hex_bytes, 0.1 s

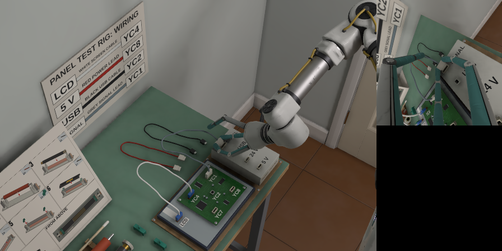R 101 1368 1053, -62 67 40, 53 74 -42, 44, tips 0 -51 199, 17 3 202, -17 4 202. Base. Camera 1437, 0 78 63, 100 0 0

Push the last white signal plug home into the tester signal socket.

8018007F2775802804D4F800800800800800800800800800800800800
